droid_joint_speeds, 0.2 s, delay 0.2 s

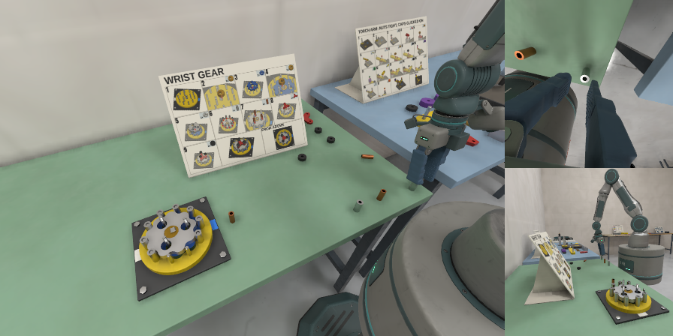R joints 50 26 141 -13 24 161, 203 -244 56, -18 7 -98, -32 -95 -1, 30. Torso joints 230. Camera 175 368 499, 57 -45 -69, -65 -76 -4

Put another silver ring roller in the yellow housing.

[-0.03, 0.07, 0.01, -0.05, -0.08, 0.08, 0.66, 0.000]
